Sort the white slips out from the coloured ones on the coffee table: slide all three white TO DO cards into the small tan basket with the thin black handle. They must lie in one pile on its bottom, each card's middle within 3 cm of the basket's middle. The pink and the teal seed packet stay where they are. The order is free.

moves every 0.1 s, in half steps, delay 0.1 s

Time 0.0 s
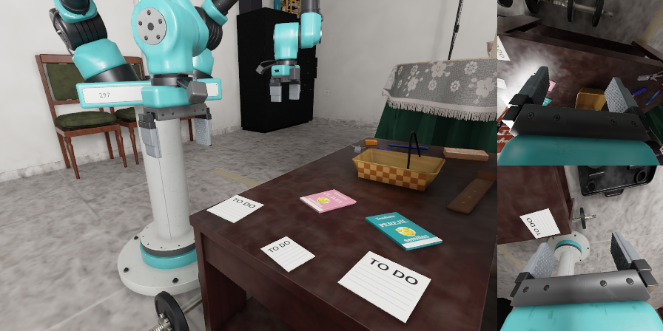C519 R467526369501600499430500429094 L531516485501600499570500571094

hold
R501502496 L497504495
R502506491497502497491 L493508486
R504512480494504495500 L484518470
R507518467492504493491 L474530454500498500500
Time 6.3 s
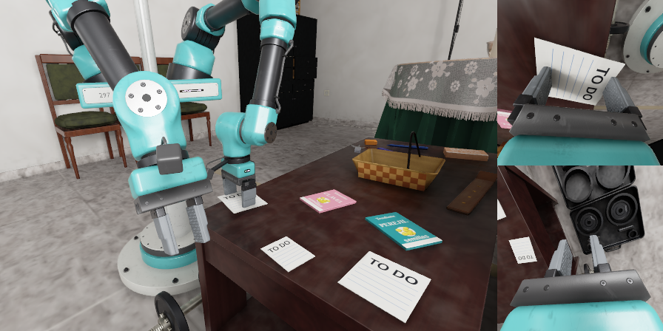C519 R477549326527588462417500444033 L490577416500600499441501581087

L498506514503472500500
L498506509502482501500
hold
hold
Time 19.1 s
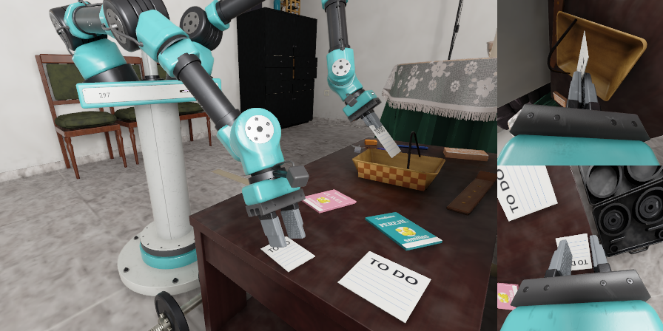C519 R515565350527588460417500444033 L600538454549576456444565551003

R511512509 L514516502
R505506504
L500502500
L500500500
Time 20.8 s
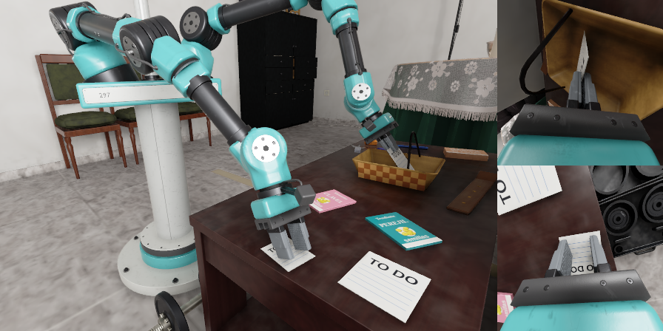C519 R518573353527588460417500443032 L612555448548577457443564551003

L504508495
L501504498
hold
hold
R498506506 L500500500500500500540
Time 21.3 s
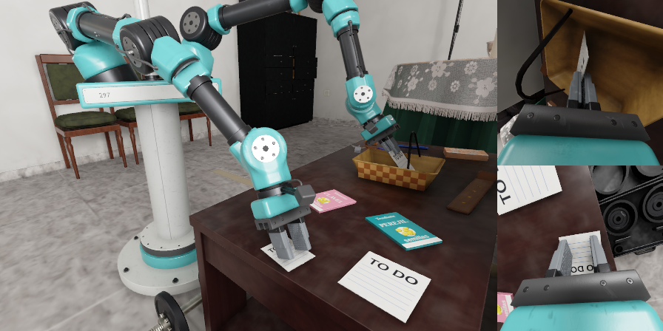C519 R518573353527588460418500443032 L613556447548576457443564551003

R494506510502500501500 L500500500500500500540
R488506524503498503500 L500500500500500500540
R483506535505496504500 L500500500500500500540
R476506546506496505500 L500504500500500500540
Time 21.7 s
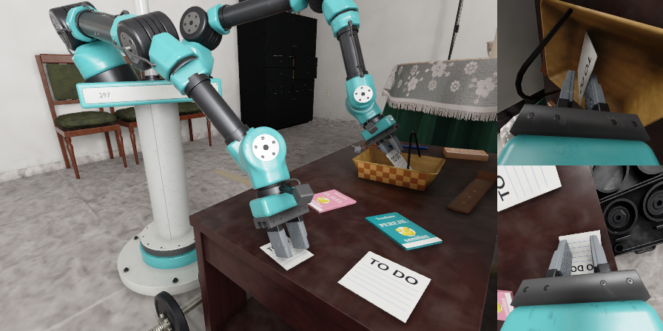C519 R517573355527588461418500443032 L613556447548576457443564551025

R473506553509496505500 L499508502502500501536
R467506559510496506500 L496514505
R465506559509496508500 L493518508502500504500
R466506561509496508500 L492524509
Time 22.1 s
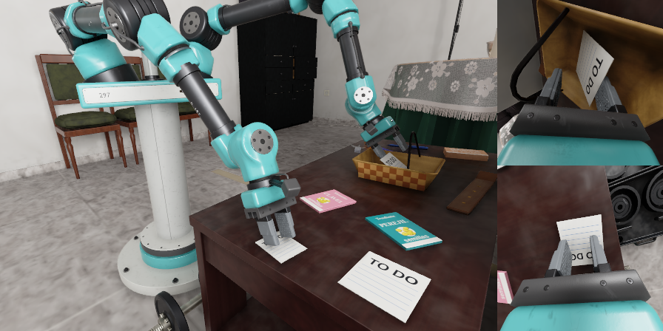C519 R512574365525591466419500441033 L613558447548577458443564552061

R467506559509494508500 L493524508503500503500
R470500556509494508500 L491524508505500504500
R469500555510496506500 L491520508505500504500
R470500556510496506500 L489510509503500503500
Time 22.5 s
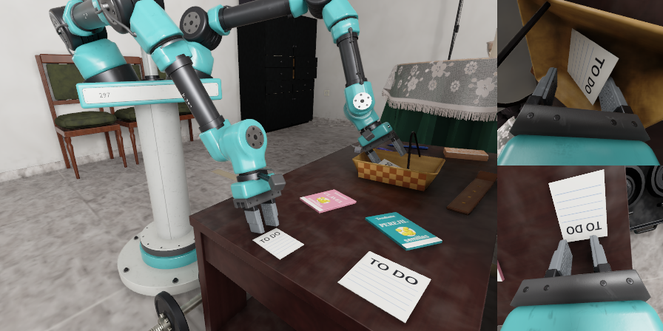C519 R505575378521594473422499438033 L611563449545579460441561553070

R470500556509496508500 L488498511
R470502556509496508500 L487480512
R469500558509494508500 L483464514
R469500558509494508500 L480446517
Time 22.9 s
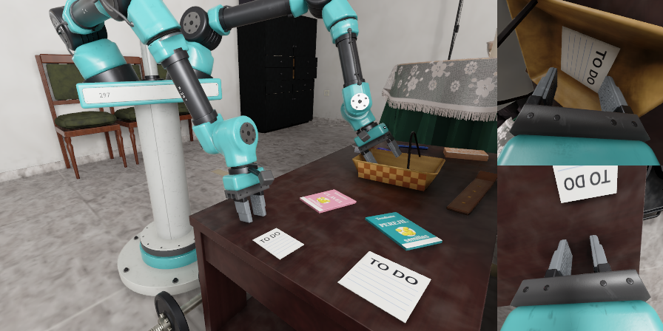C519 R499575390517597480423500436033 L609563452545580461440559554070

R470502556508496507500 L476434519498500499500
R471502555508496507500 L470430516495500496500
R473502553508496507500 L461436509494502495508
R475500547508498507500 L446452493492502491500
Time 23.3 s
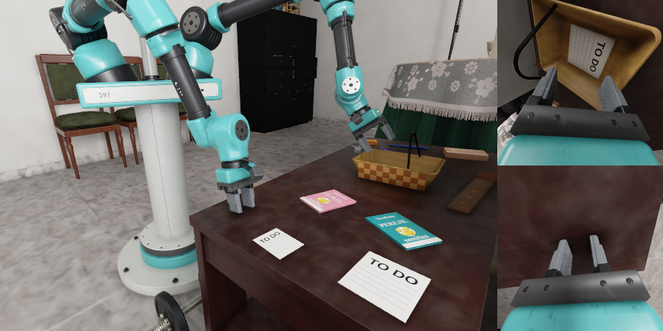C519 R492575404512598487426500433033 L602548455546579459442562553070

R480500536506498505500 L430472474489502488516
R488500524505498504500 L415486461486504485500
R493502515 L409492458486504485508
R496500507 L407496464486504485500
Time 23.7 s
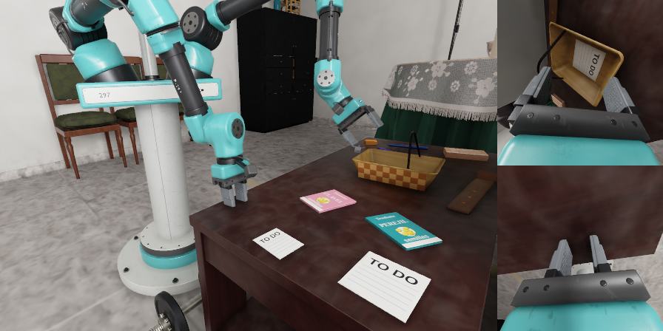C519 R488576410509599491427500432033 L589542451551571452448570549086

L410500475486504485500
L408506497489504488500
L409512519492502491500
L408516537492502493500
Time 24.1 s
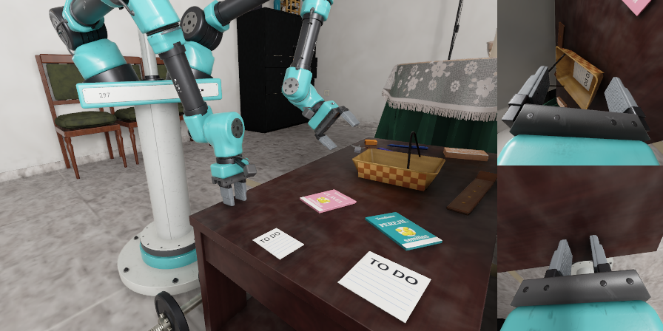C519 R488576411508599491427500432033 L568542446556561444457579543094

L408518542492502493500
L410516543494502495500
L410518543495500493500
L412518543495500493500
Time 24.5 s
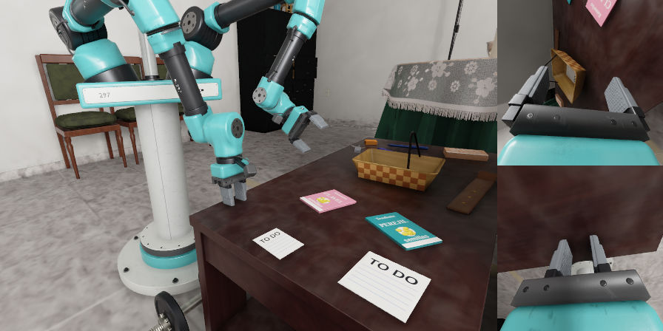C519 R488576411508599491427500432033 L546546456559555440461584539094

L419516541494502495500
L440512530495502496500
L460508519497500497500
L481504510
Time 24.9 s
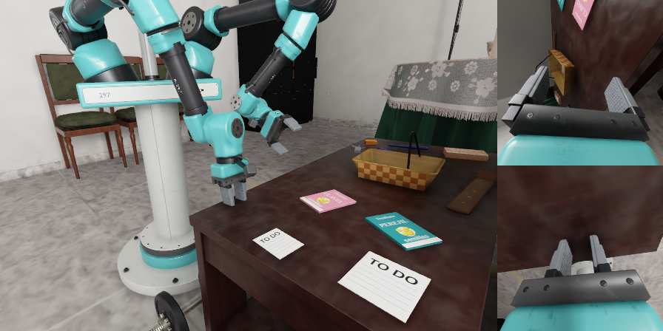C519 R488576411508599491427500432033 L530549463560551438465586536094

hold
hold
hold
R504492498
R508484491
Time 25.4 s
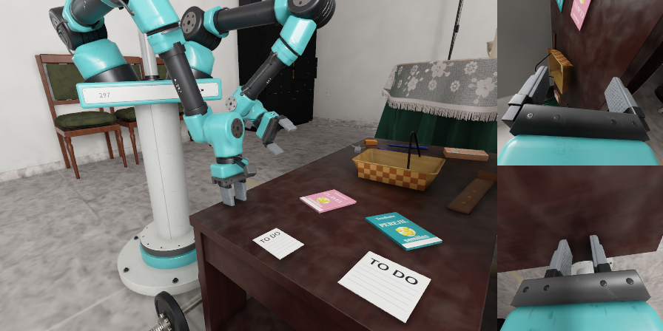C519 R487576411509599491427500432033 L529549464560550438465586536094

R517476478498500499500
R527472460497502497500
R537476439494504495500
R542486420491504492500
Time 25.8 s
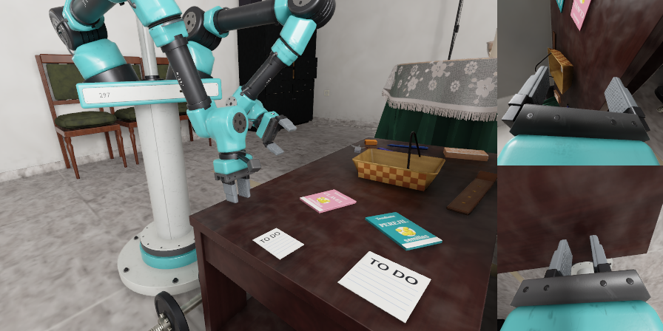C519 R491571406510599490427500432033 L529549464560550438465586536094

R547494409489504491500
R548496407488506490500
R548496404487506491500
R548496404487506491500
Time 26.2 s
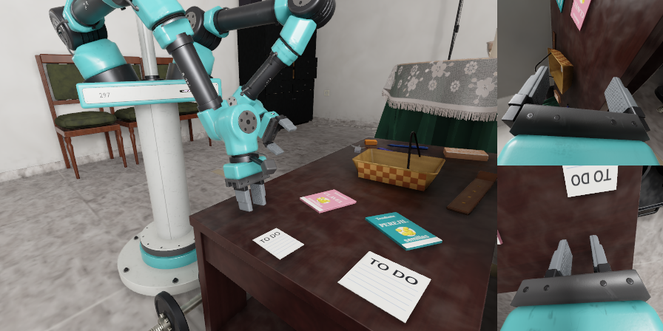C519 R501568388516597482424500435033 L529549464560550438465586536094

R548498407488506490500
R546502413488506490500
R539510431490506494500
R529518451493504496500
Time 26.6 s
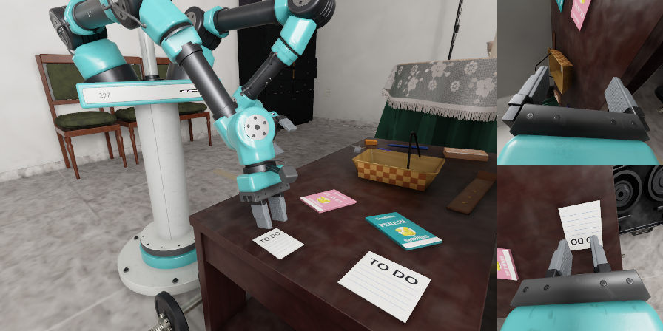C519 R512568366522594472421500439033 L529549464560550438465586536094

R522524471
R512524486498500499500
R507522495
R501518498
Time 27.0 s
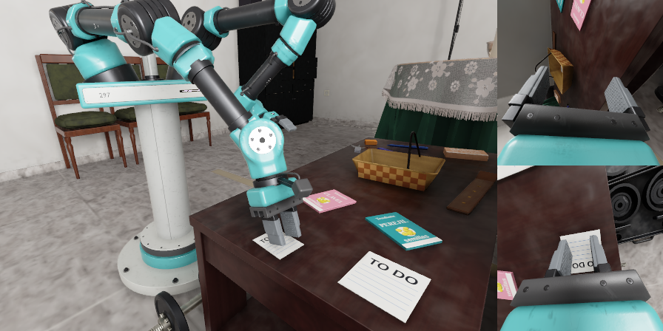C519 R515572361523593470420500439033 L529549464560550438465586536094

R500514500
R500510500
hold
hold
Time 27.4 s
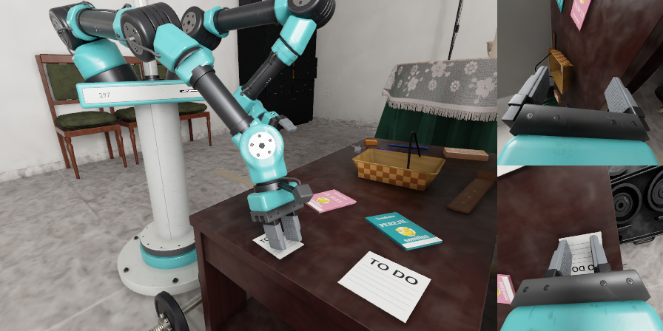C519 R516574361523593470420500439033 L529549464560550438465586536094

R499510502
R496510505500500500500
R492510512502500501500
R489512519
R486512525503498503500
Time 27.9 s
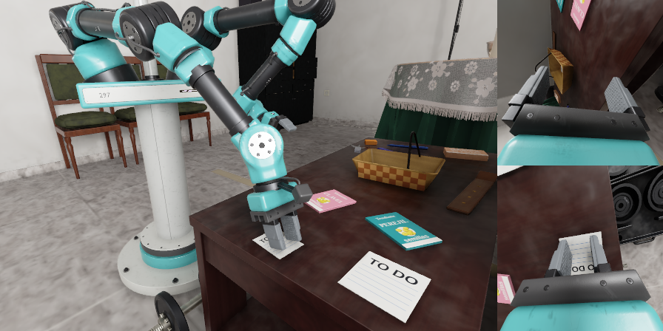C519 R515574361523593470420500439033 L529549464560550438465586536094

R482512530505498504500
R481512534505498504500
R481512534505498504500
R480512536505498504500
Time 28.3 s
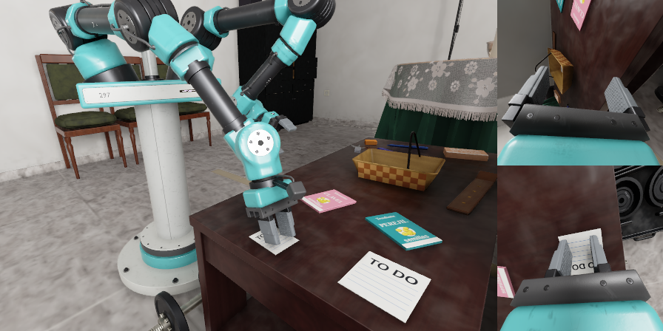C519 R513574366522594472421500439032 L529549464560550438465586536094

R479512537506500505500
R477512539506498505500
R479512537506498505500
R479512537506498505500
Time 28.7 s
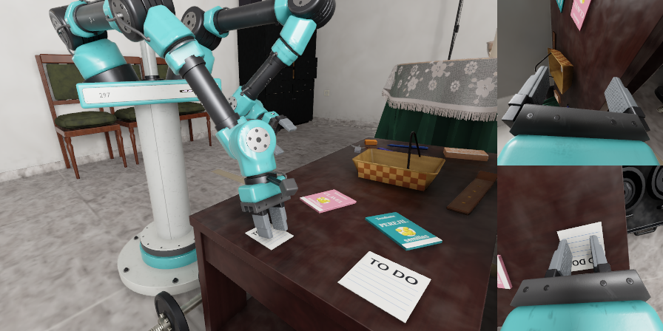C519 R510574372520595474421500438032 L529549464560550438465586536094

R481512534
R485510527
R487510518503498503500
hold
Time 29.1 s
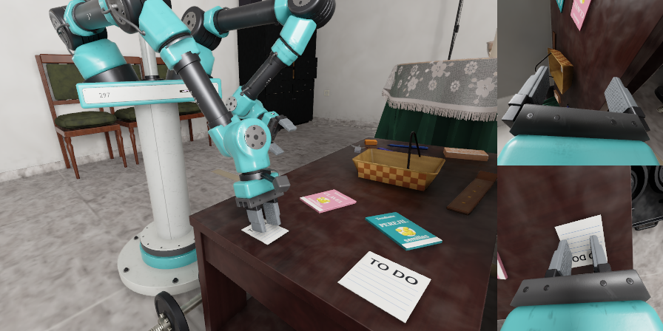C519 R507574377519595476422500438032 L529549464560550438465586536094

R493510508503500503500
hold
hold
hold
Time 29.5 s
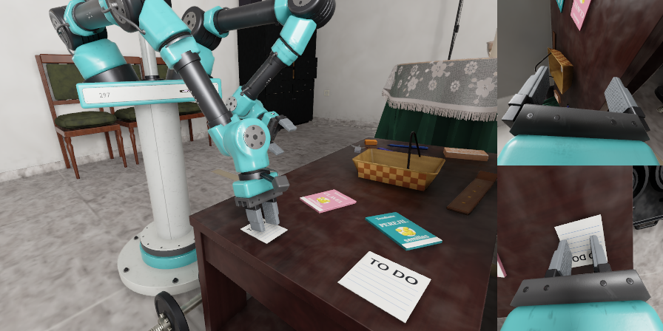C519 R506574378518596477422500437032 L529549464560550438465586536094

R494510510503500503500
R491510513505500504500
R488510516506498505500
R489508519509498508500
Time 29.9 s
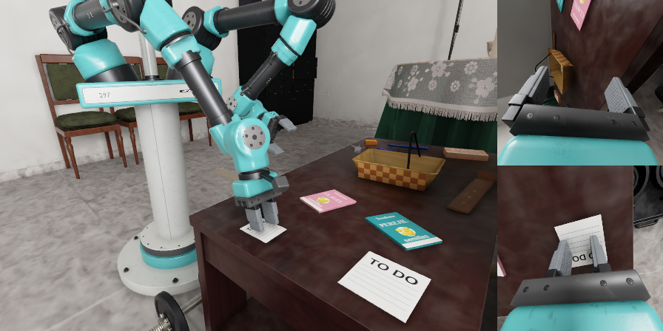C519 R506574378518596479422500437033 L529549464560550438465586536094

R487508521511498509500
R488508524511498509500
R486508522509498508500
R486508522509498508500
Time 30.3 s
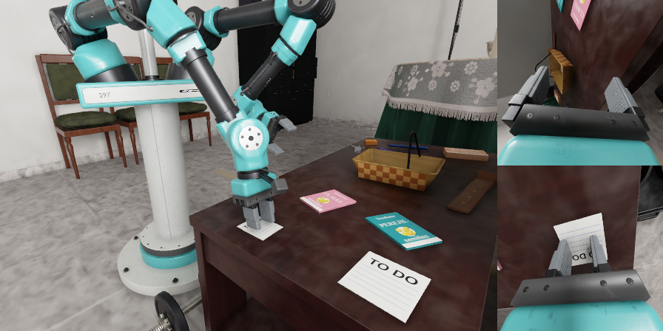C519 R504575382513598485423500436032 L529549464560550438465586536094

R487508521509498511500
R487508521511498509500
R487508521509498508500
R487508521509498508500
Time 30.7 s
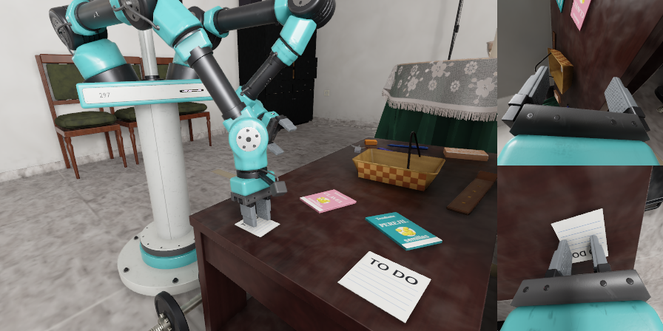C519 R502575386507599492424500435032 L529549464560550438465586536094

R487508521509498508500
R489506519509498508500
R493506515508498507500
R495506509
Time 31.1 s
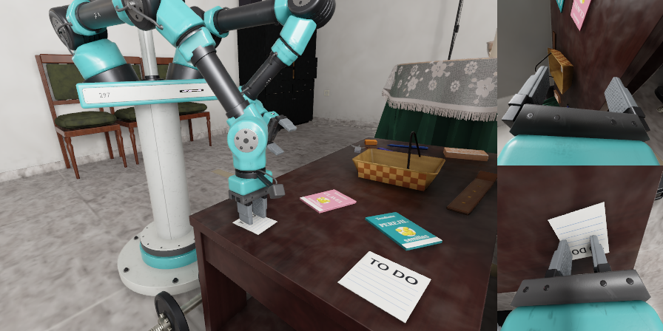C519 R499576389502600498425500434032 L529549464560550438465586536094

R496506505
hold
hold
R499498502
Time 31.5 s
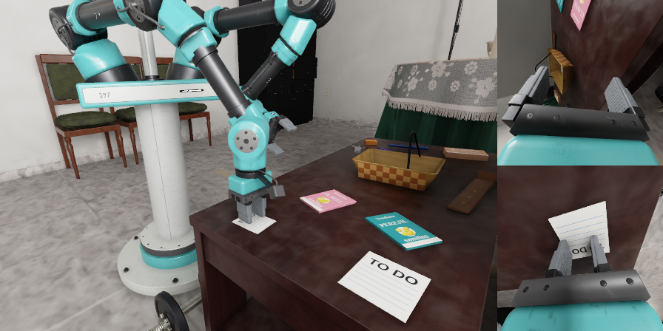C519 R499576390501600499426500433033 L529549464560550438465586536094

R498492499502500501500
R508486488502498501500
R515484476500496500500
R523490467500494500500
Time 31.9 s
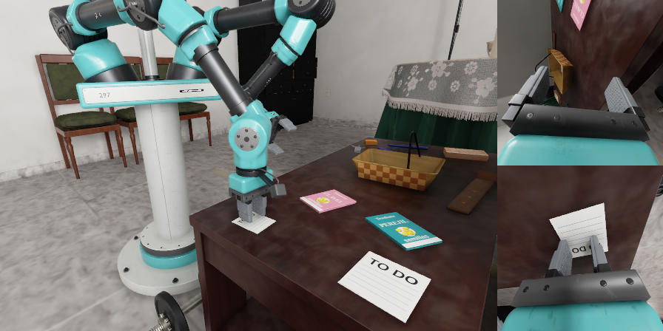C519 R500574389500600500426500433033 L529549464560550438465586536094

R526498461500492500500
R519508472
R510514485498496499500
R505514494
